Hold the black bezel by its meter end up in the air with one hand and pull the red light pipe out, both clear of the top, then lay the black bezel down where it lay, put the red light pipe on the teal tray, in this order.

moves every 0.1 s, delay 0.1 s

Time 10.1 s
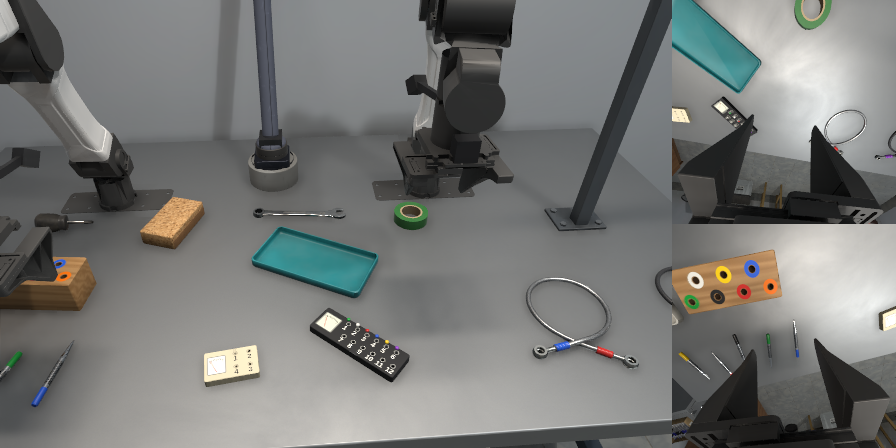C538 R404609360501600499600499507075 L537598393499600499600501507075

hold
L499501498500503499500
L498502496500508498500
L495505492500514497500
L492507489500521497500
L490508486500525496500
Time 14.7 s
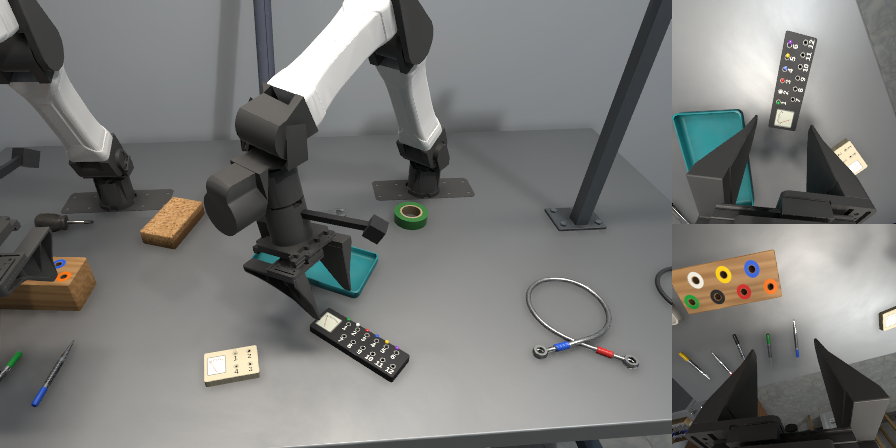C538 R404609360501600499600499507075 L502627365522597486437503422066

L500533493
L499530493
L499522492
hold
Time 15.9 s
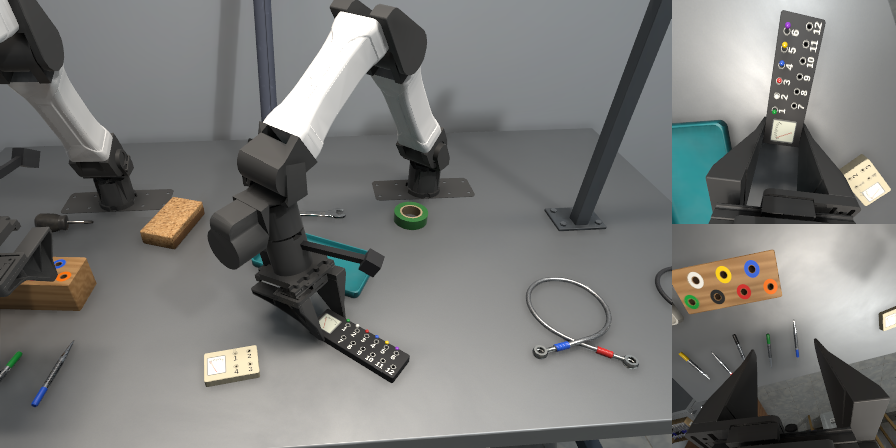C538 R404609360501600499600499507075 L502638364522596486436504423044

L501501498500501500490
L501501499500501500490
L500501499
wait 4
R501500500499500500460 L500493499
R503499500498499500460 L500484499499500500500
R511498501494496500460 L498472501500496502500
R521497502490493500500 L497464504501491504500
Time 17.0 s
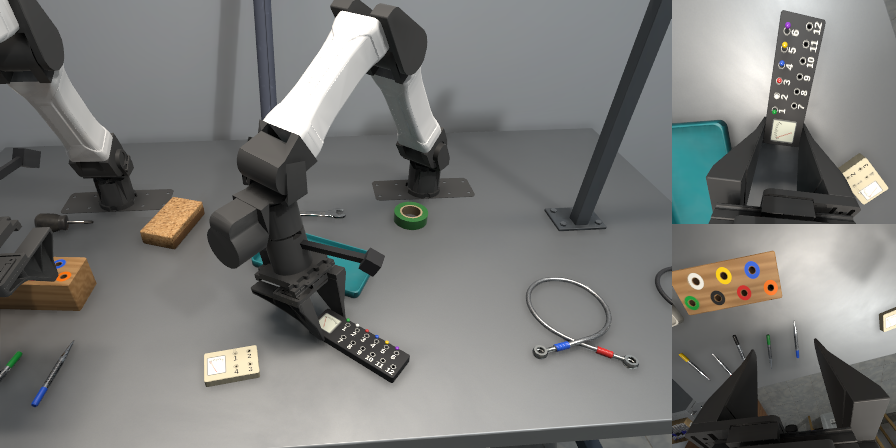C538 R405610360501600499600499508075 L502636363522596485436503423044

R533496506485489500500 L498466508503484506500
R541496508481486499500 L501473514506478507500
R546495510477484498460 L502479517507474508500
R548495509476484498467 L502483519507472508500
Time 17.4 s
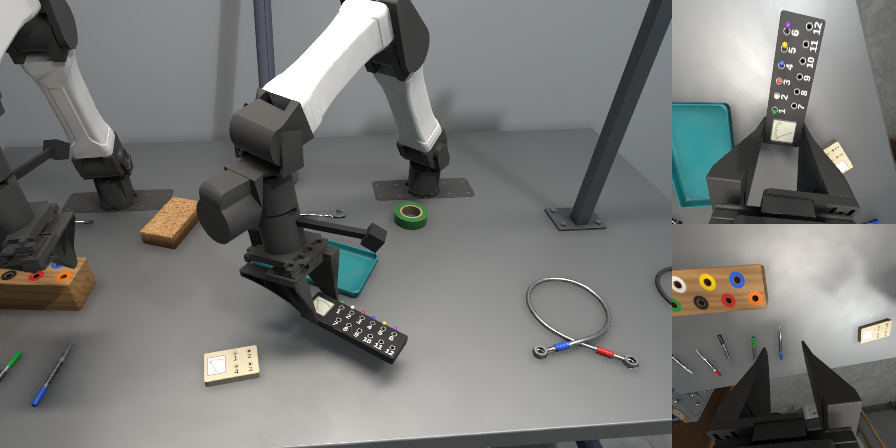C538 R416608366503599487598500522026 L500625362516598488448498415044

R550495507475484497500 L501486520507471509500
R550495506474484497500 L501486519507470509500
R551494506474484497500 L501485518506470510500
R551493507474484497500 L500484517506470510500
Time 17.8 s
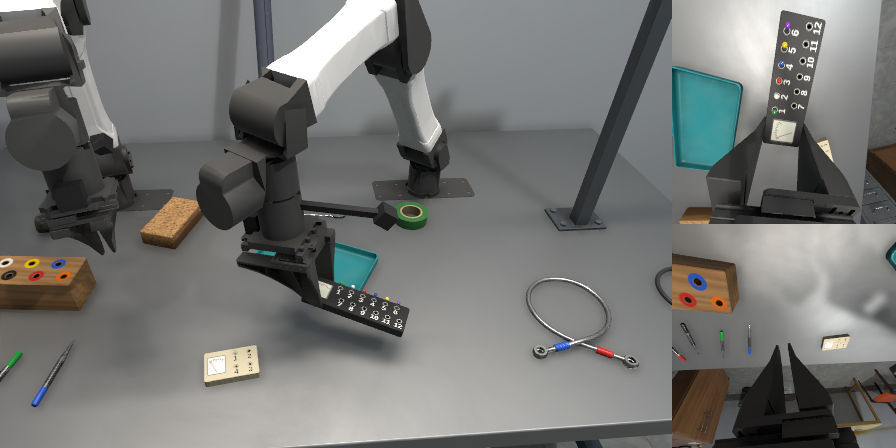C538 R431607373509594468591505541012 L500620365508600495471497404044

R552491507474485496500 L498482517506470511500
R552489508474485496500 L497480517505470511500
R552488508474485496500 L497479516505470511500
R552487507475485497500 L497480516505470511500
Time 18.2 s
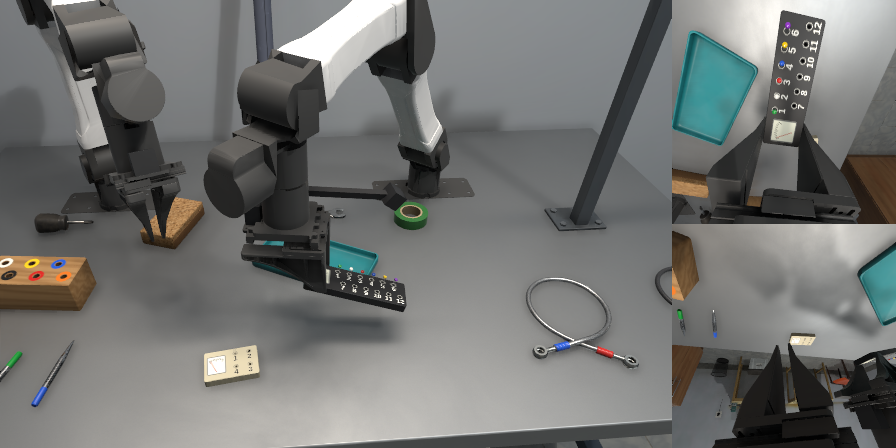C538 R446606379520585452581513557012 L499615368499600499497499400044

R554486507474485497500 L497481515505470511500
R555485508474484496500 L496483514505470511500
R556486509474484497500 L494484512504470512500
R555487510474483497500 L492484510503470512500
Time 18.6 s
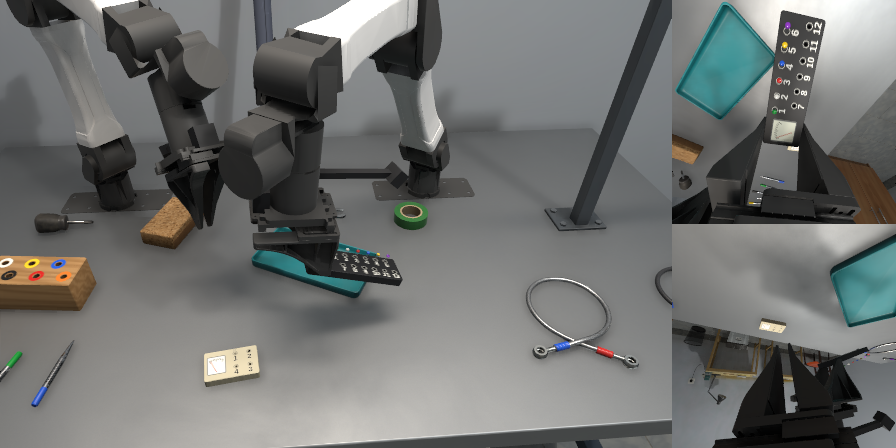C538 R460605384530576442572522566012 L499611371490599500520502402044

R556486510474484497500 L492483509503470513500
R555486511475484497500 L492483508503470513500
R554484511475484496500 L492483508504470513500
R552483511475484495500 L492482508504471513500
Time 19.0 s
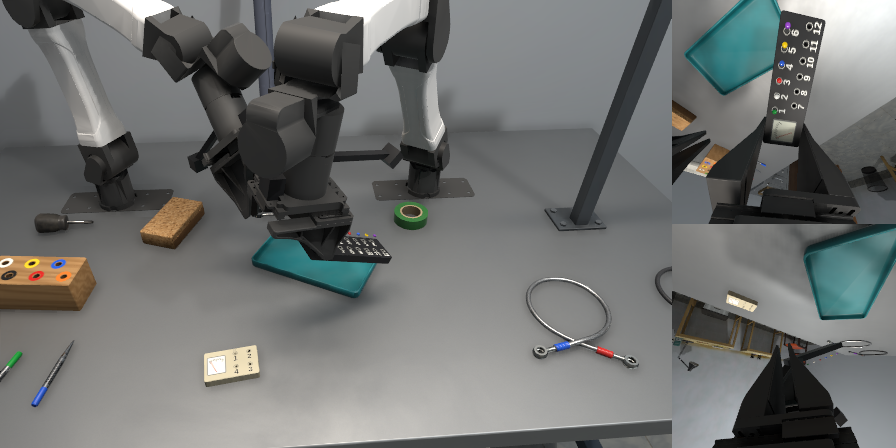C538 R478603391544561434557538573012 L498606373478598498548509412044

R547484508477486496500 L492484508504473512500
R541484505480488496500 L492486508503475511500
R532485502484492496500 L493489506502480509500
R522488500488494496500 L493491504502485507500
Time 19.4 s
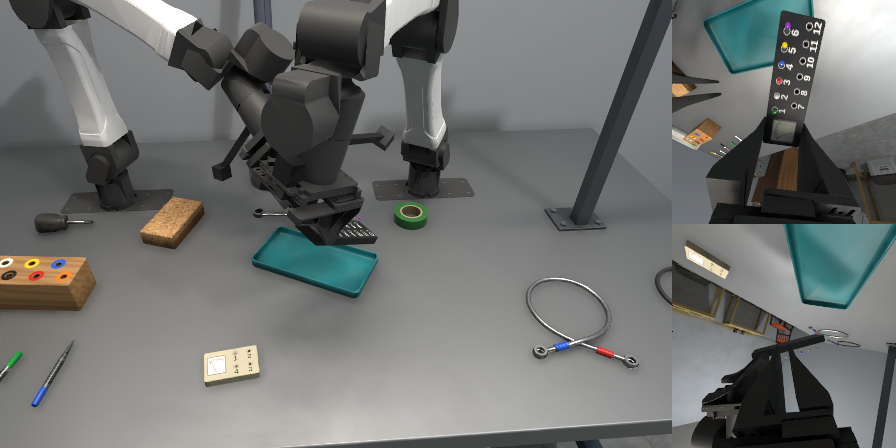C538 R489601395554549432548548573012 L497602375471596495564516424044

R513491499 L494494501501490506500
hold
R504495497
L497498500500498502500
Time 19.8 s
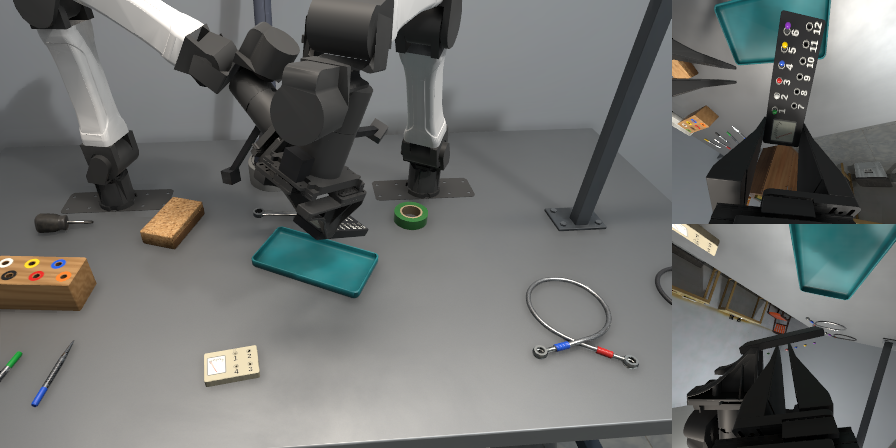C538 R493599395559543431547552572012 L497601376468594494570519431044

hold
hold
R507496496497501500500
R513493494496501499500
R520491491494502498500
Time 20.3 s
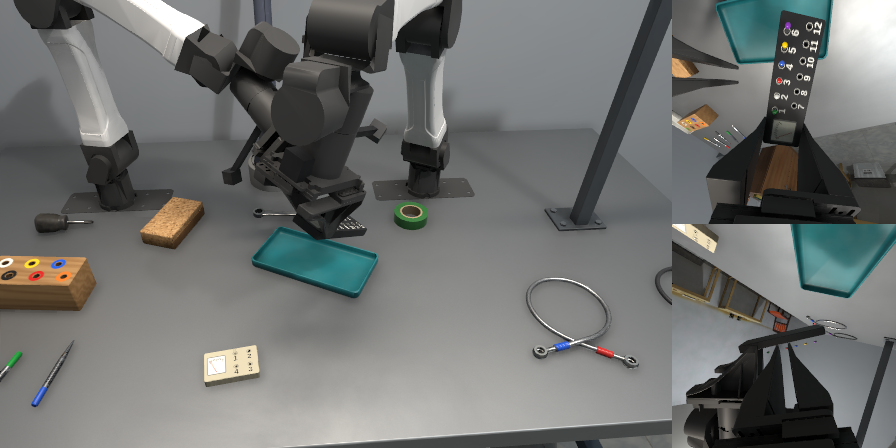C538 R494599395558543431546552571012 L496601376468594494570519432044

R523490488493502497500
R521491488493502498500
R517492490494502498500
hold
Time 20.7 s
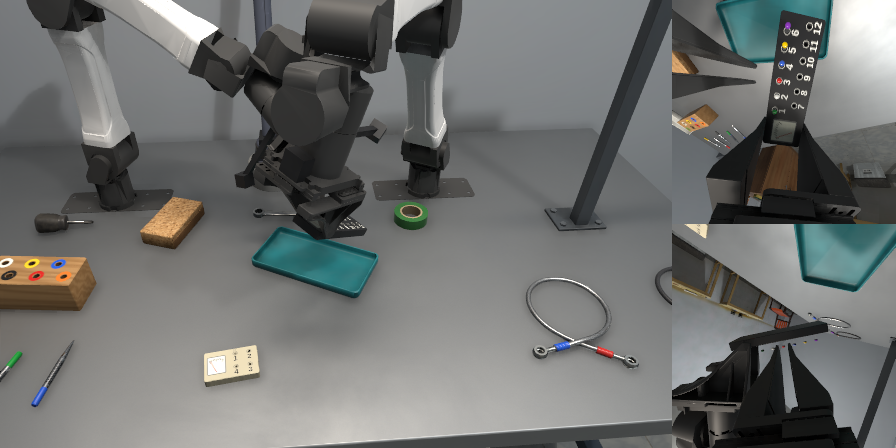C538 R499598393558539429548555569012 L496601376468594494570519432044

hold
hold
hold
hold
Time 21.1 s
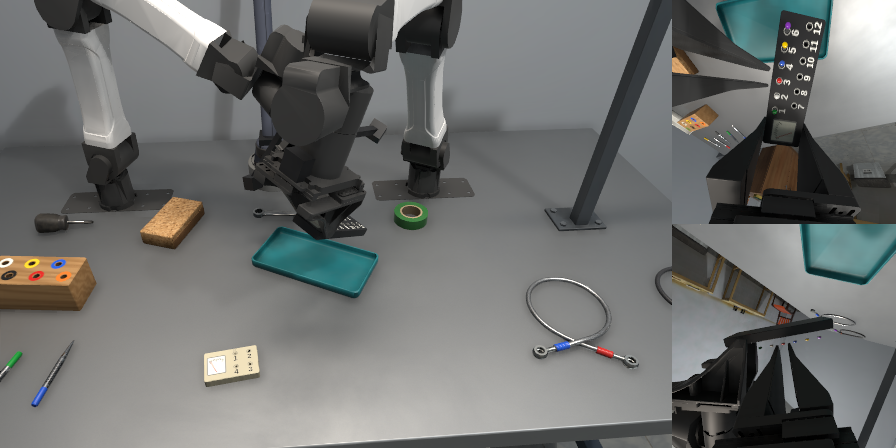C538 R502597391558537427549556567012 L496601376468594494570519432044

R503499496
R506501493499500500500
R508502491499499500500
R510502492
R509501493
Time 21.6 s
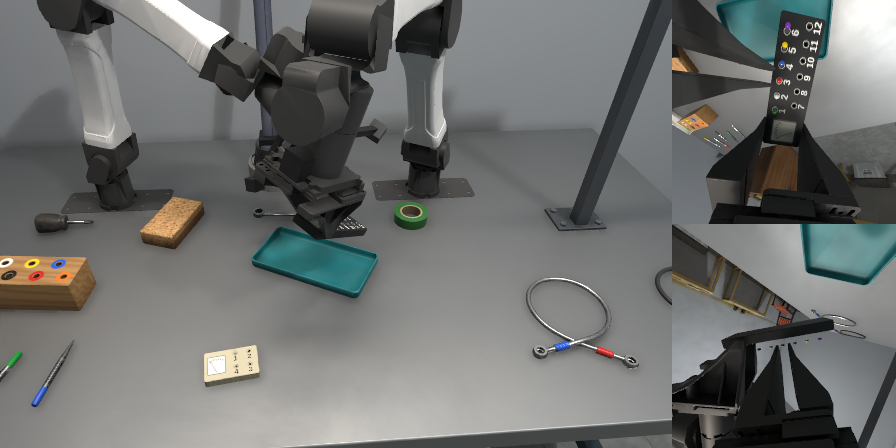C538 R502598390557537427549556567012 L496601376468594494570519432044

R508499495
hold
hold
hold
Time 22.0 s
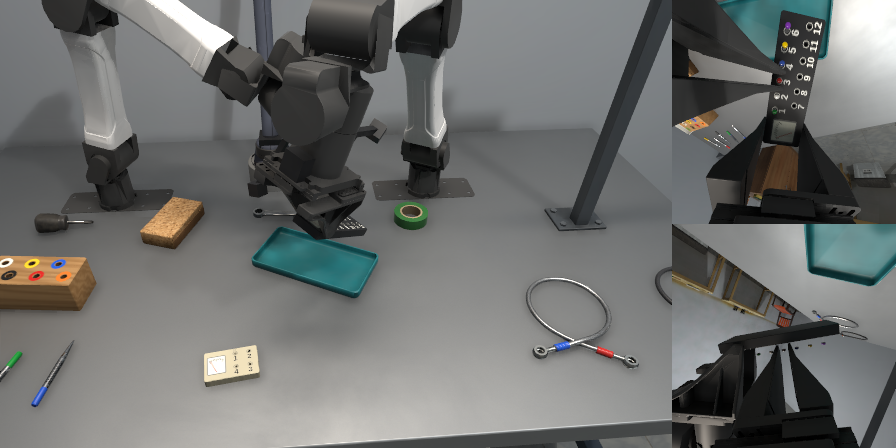C538 R504599388557537427549556567012 L496601376468594494570519432044

hold
R503498500500499499488
hold
hold
hold
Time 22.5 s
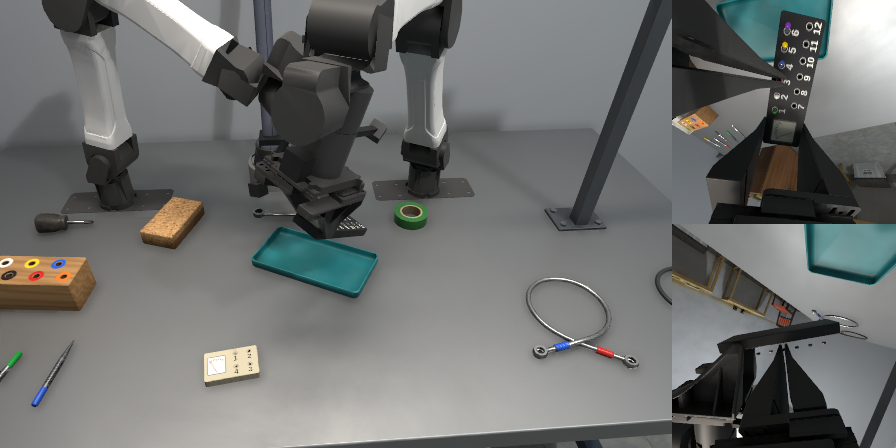C538 R504598388557537427549556567003 L496601376468594494570519432044

R503498500 L498498499
R505496501500499498500 L497498499
R506493501499498497500 L496499498499500502500
R507488502499498496500 L494501497
R508484502499498494500 L494503496
R510480502499498493500 L493504495
R512477502499498492500 L493505493
R512476502499498491500 L492504492498499503500
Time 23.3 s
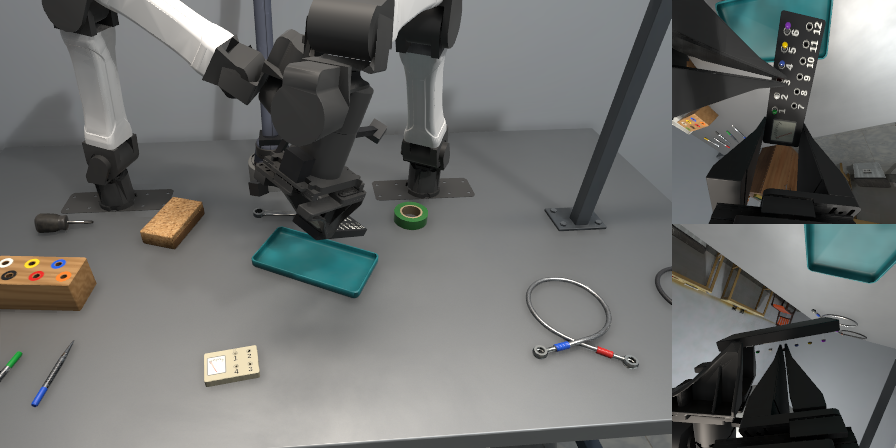C538 R505597389558537428548556567003 L496601376468594494570519431044

R511478503499498491500 L492503492
R508486503
hold
R504494501 L496501499500500502500
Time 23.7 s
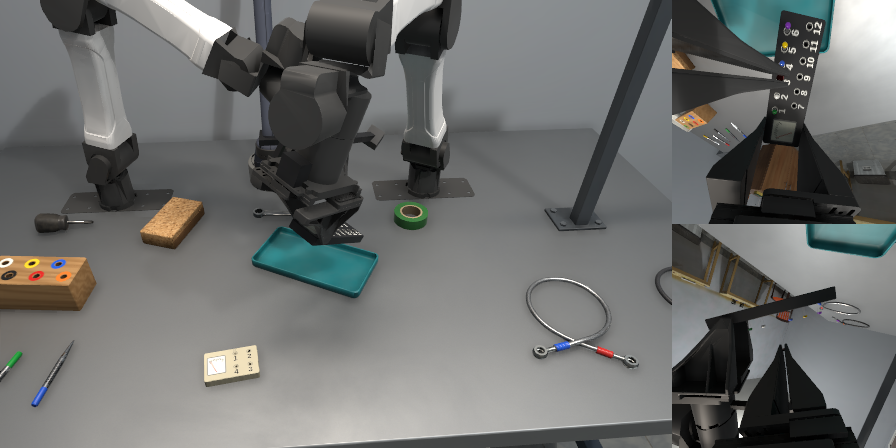C538 R507592389561532428551554567003 L495602374466594492570519431044

hold
hold
R492495508500500498500 L498501500500502500500
R480494516500501500500 L499502500500504499500
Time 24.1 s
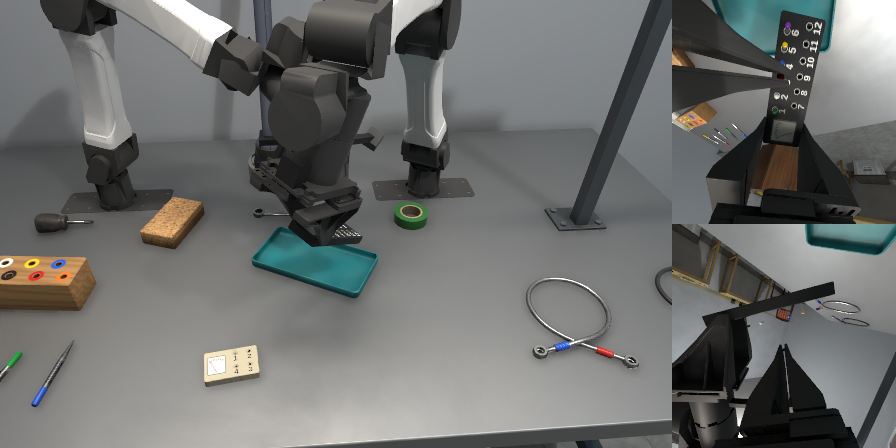C538 R507592390562532428551554567003 L495602374466594492570519431044

R467492526501501500500 L501505499499510496500
R459491531501501501500 L504509497499516493500
R460496529503500504500 L506512497498521490500
R466503523504499507500 L508515496498525488500
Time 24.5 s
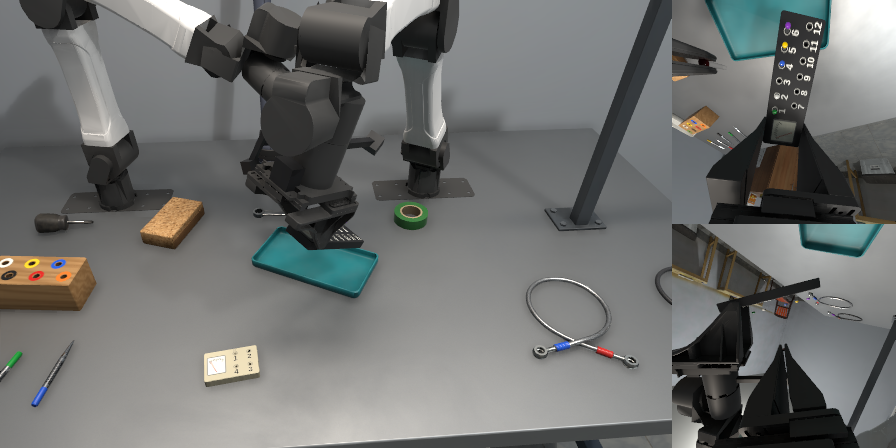C538 R498588398564531430550552569003 L494604373469595494563516424044

R475507514504498509500 L509516497498527487500
R480510507504498511500 L510517496498528487500
R484511504504497512500 L510516495497529487500
R487511504505495512500 L510516494497530487500
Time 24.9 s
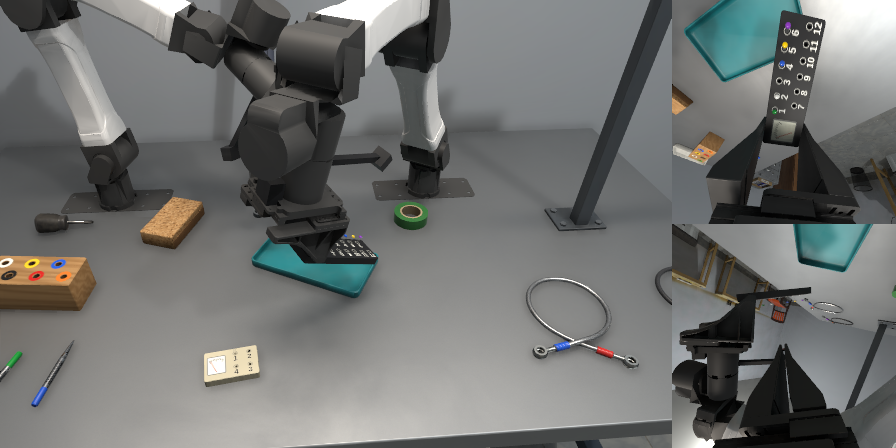C538 R493588401563536431546554571003 L495608372477597498547510413044

R488510505505494512500 L510516494497530487500
R488511506505494512500 L510518494497530486500
R488511507505493512500 L509518493497530487500
R488511507505493512500 L509518491496530487500
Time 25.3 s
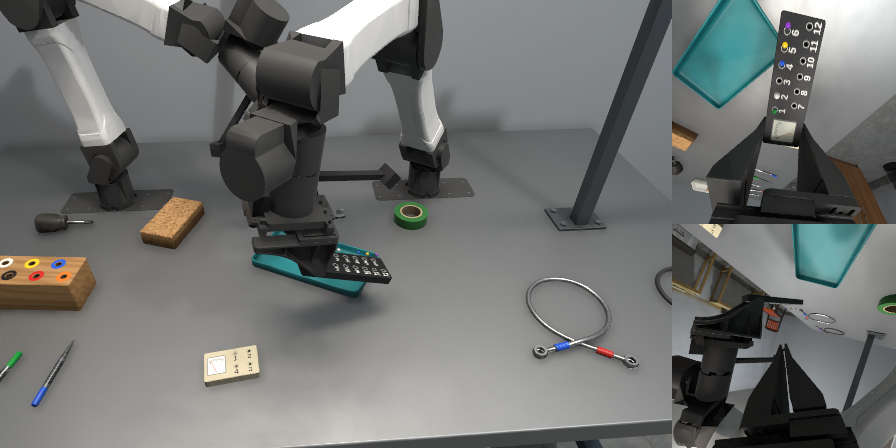C538 R490590402562544435539554574003 L496613371487599501524504403044

R488510507505493512500 L509517488495530488500
R488510507505493512500 L508516485495530488500
R488511507504493513500 L507516485495530488500
R487512507504493513500 L506515485495530488500
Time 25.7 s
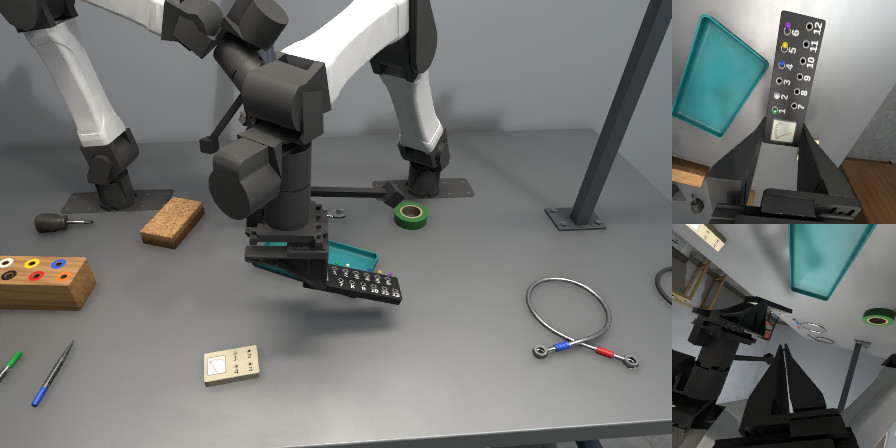C538 R487592403560552440531554578003 L498618370498600501498500400044

R486512507504493513500 L506513487494530488500
R486513507505494513500 L506511486494530488500
R487514507505494513500 L506510485494530488500
R487516507505494513500 L506508484493530488500
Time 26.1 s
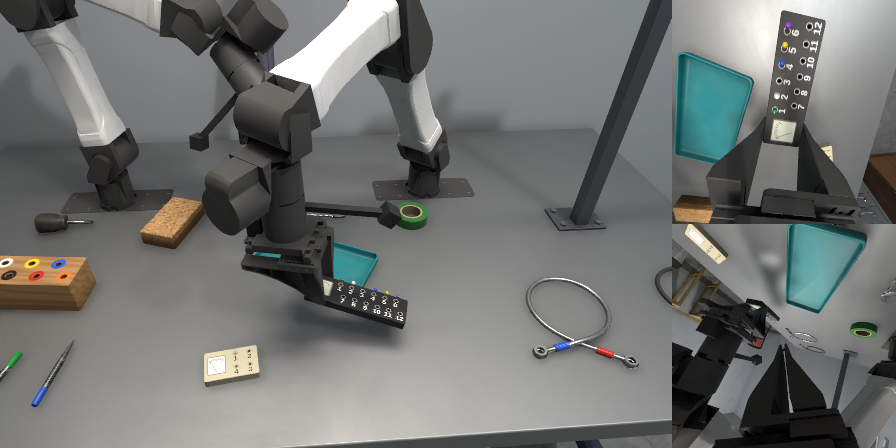C538 R484595405557561445521554582003 L500624368510599497469500405044

R487516507505493513500 L506508484493530488500
R486515507505493513500 L505509484494528488500
R487512507505493513500 L504513484494525490500
R487511507505493512500 L502516485495521492500
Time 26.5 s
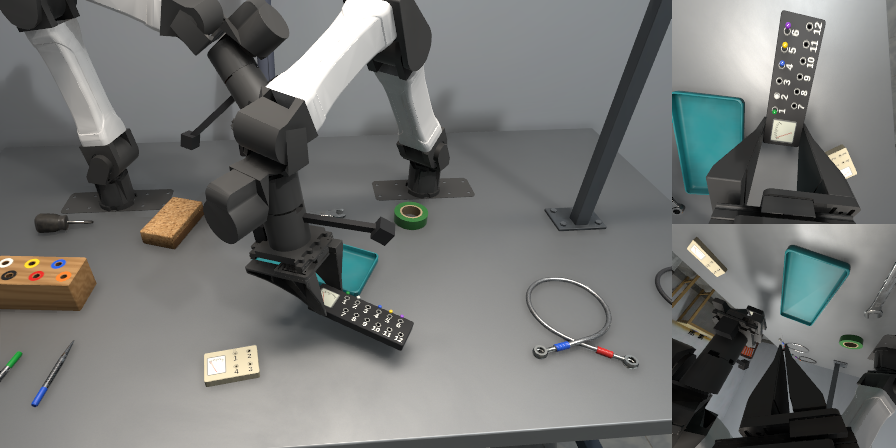C538 R482598406554568450513552584003 L501627366517598492448502414044

R488510508505494512500 L501520488495516494500
R488509508505494511500 L499522490496511496500
R489507508504495510500 L498521491
R490506506503495508500 L498518492
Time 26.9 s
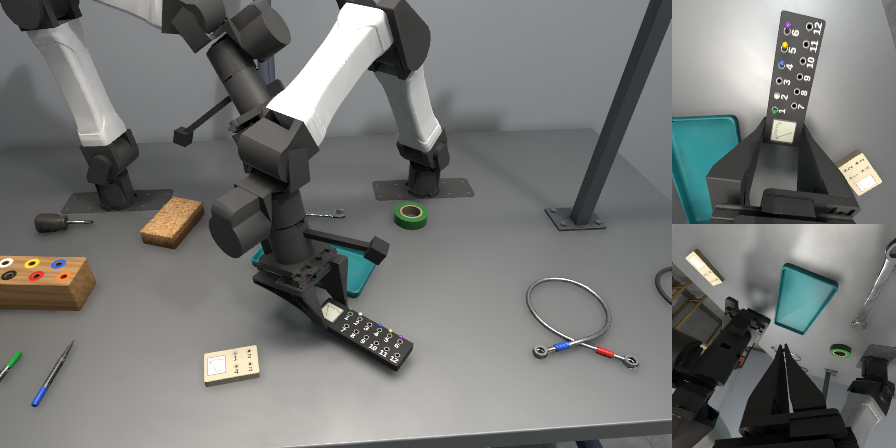C538 R479600408549575455504549587003 L502635365522597488436505423044

R492505505 L499513492
R494504503502497505500 L499508493
hold
hold
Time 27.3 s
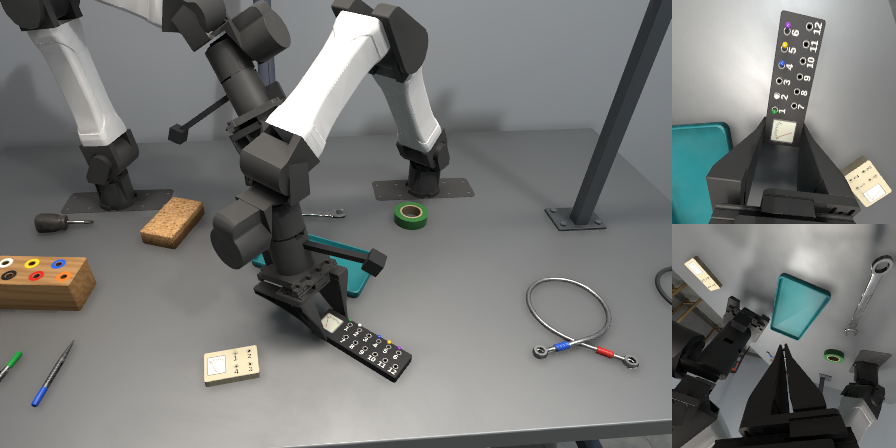C538 R477601408547578458500548588003 L503638364522596486436504424044

hold
hold
L498503497499501500524
hold
hold
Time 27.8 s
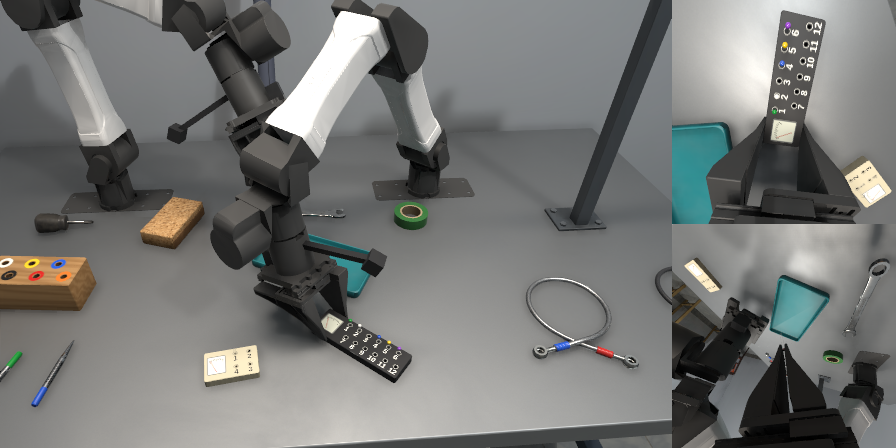C538 R477601409546578458499548588003 L502638364522596486435504424064

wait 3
R500501501 L498500497
R501502501501498502500 L499491498
R503505500502497504500 L501478498
R507513500504495508500 L511461499500501500500
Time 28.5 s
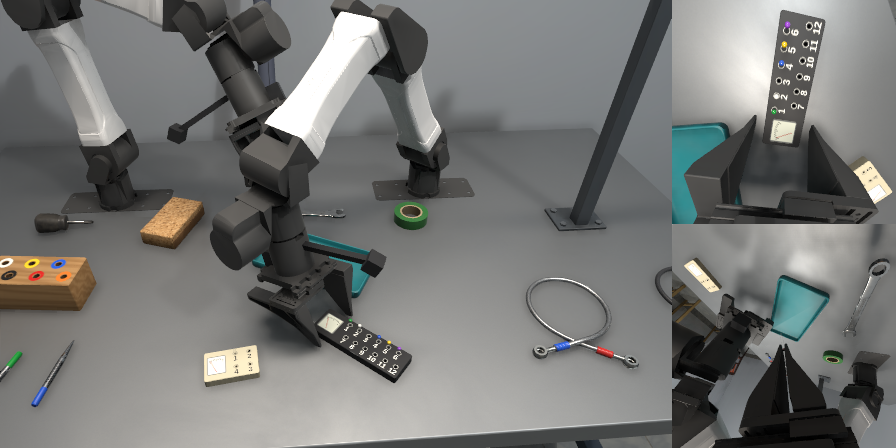C538 R477602409546578458499547588003 L502637363522596485435503424068

R512522500506492514500 L525448502
R516531500508490519500 L544450508
R517536499509487523500 L560459513504501498500
R517538499510486525500 L568470515505502498500
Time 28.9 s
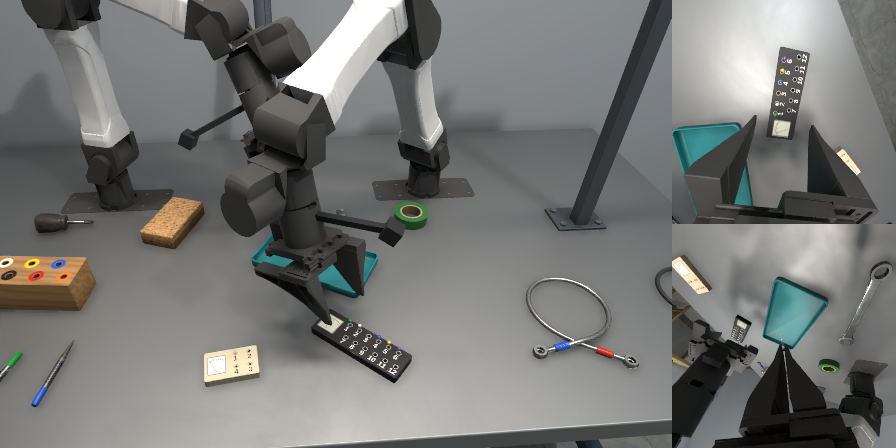C538 R482607407539585464490543590003 L509623362520596483436499423068

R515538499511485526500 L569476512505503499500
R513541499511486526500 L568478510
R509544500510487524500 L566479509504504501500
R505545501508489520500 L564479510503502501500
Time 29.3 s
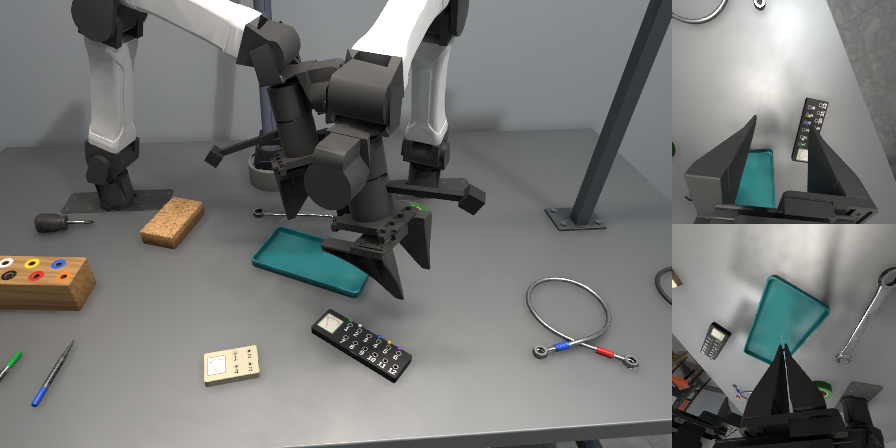C538 R490620406520595477470529591003 L534614366522596485439502421068

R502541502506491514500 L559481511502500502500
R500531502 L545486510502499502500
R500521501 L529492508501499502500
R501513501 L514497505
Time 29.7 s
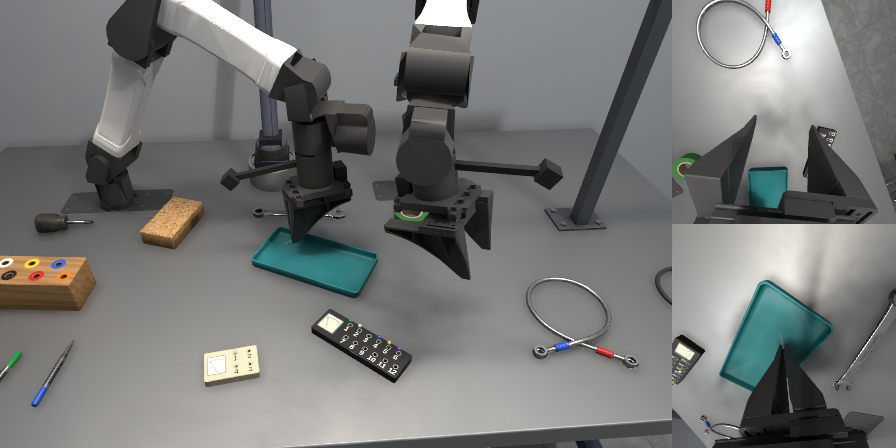C538 R490630406509598482461520590003 L550609368522597486442501419068

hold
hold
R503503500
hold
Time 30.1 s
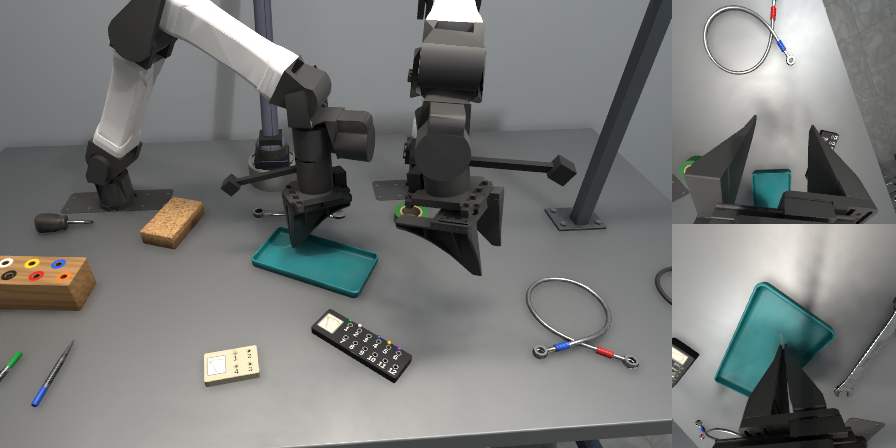C538 R490632406509598482460520590003 L552609369521597487442501419068

hold
R501505500
R501507500
R501509501
R502508501501499499510
hold
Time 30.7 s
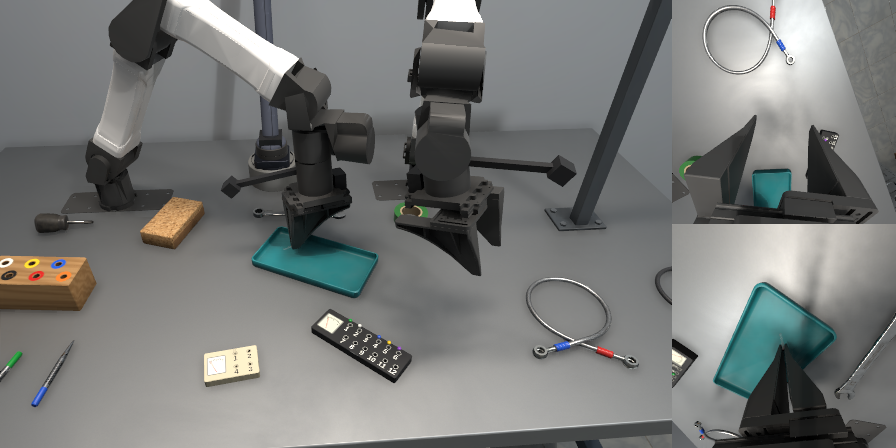C538 R490634406509598482460520590003 L552609369521597487442501419068

hold
hold
R502500500
R500490501
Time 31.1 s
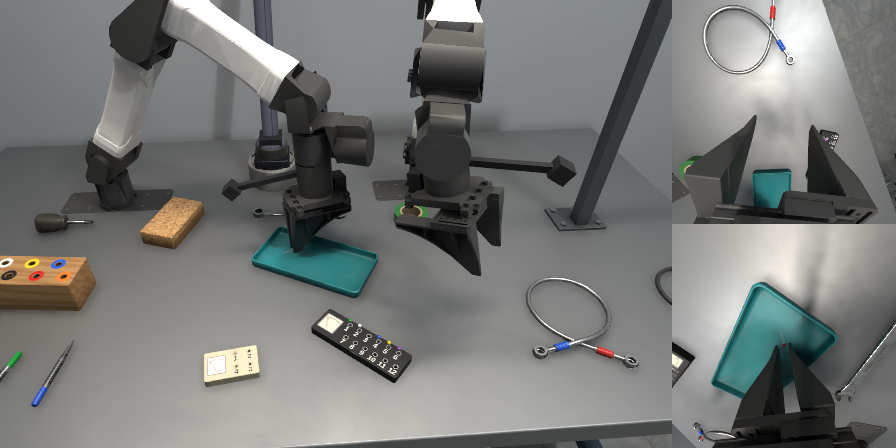C538 R490634406510598482461520590013 L552609369521597487442501419068

R499478502
R495463505
R488453508
R474454511501500503500
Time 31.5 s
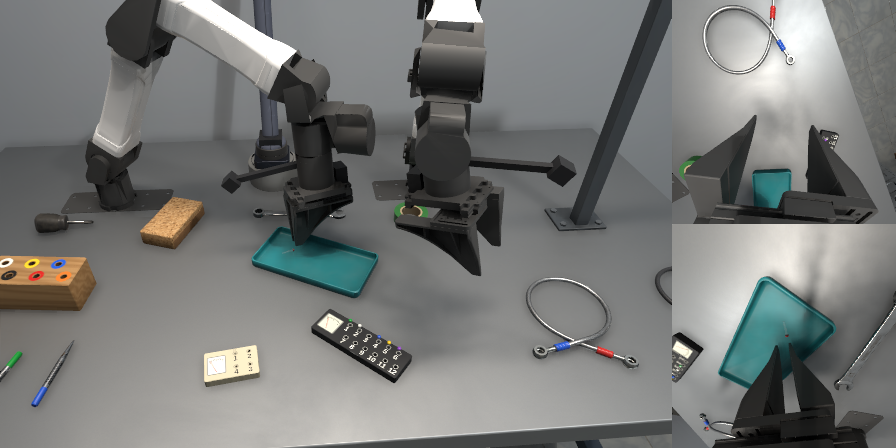C538 R491626406513597482461522589013 L552609369521597487442501419068

R462461513502501504500
R462473513
R469483510
R481492507
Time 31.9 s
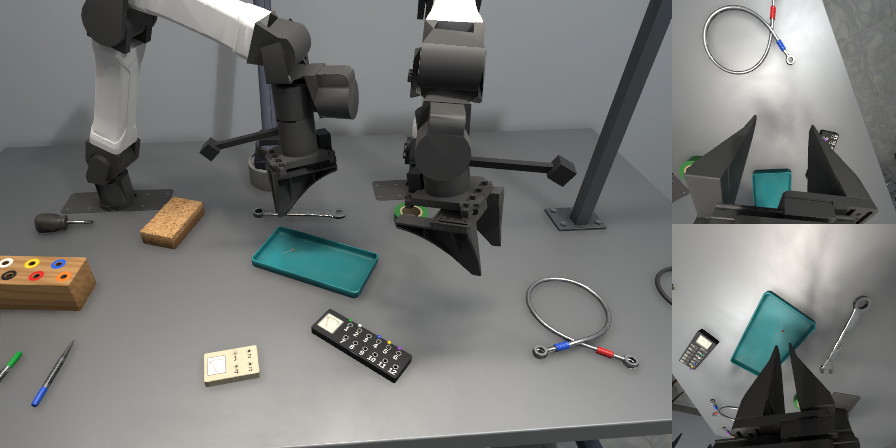C538 R482616409511598482460521589013 L552609369521597487442501419068

R490497505501501502500
R495499503
hold
hold
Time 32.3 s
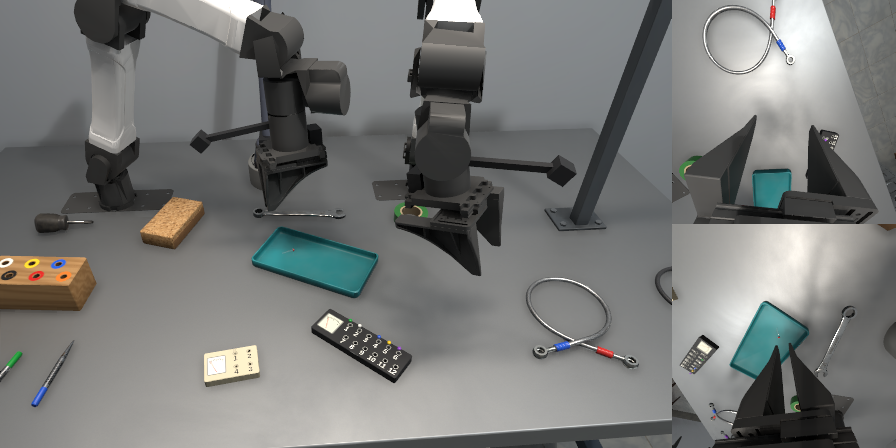C538 R480615410509598483460520589013 L552609369521597487441501419068

hold
hold
hold
hold
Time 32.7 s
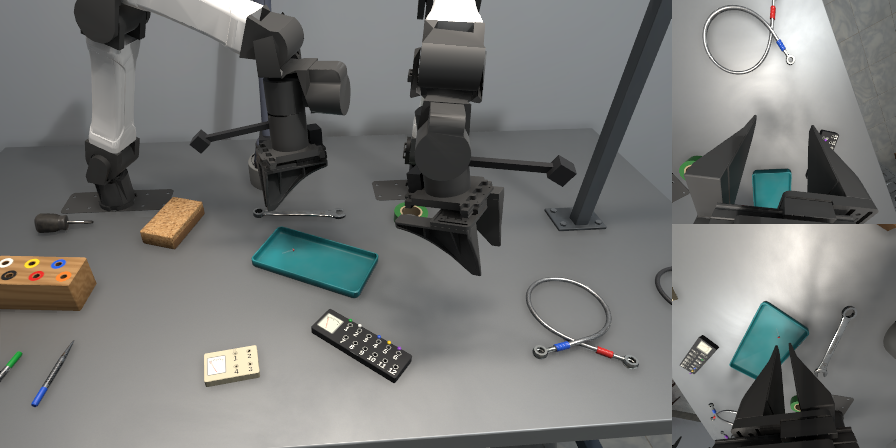C538 R480615410509598483460520590013 L552609369521597487441501419068

hold
hold
hold
hold
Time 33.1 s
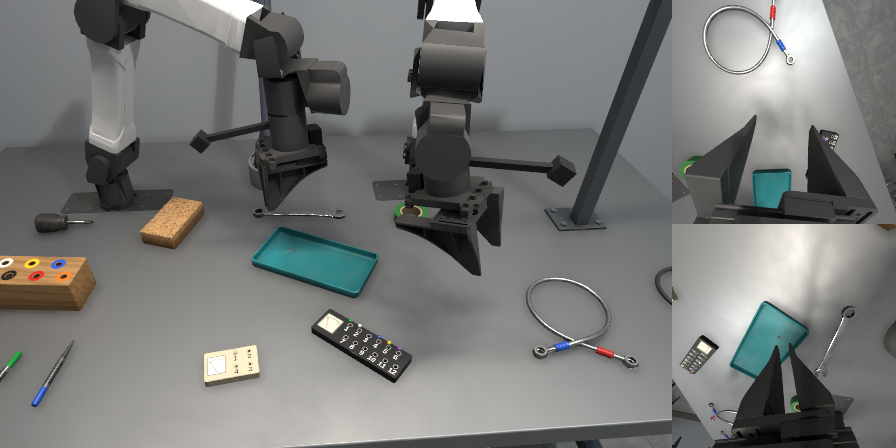C538 R480615410509598483460520590013 L552609369521597487441501419068

done
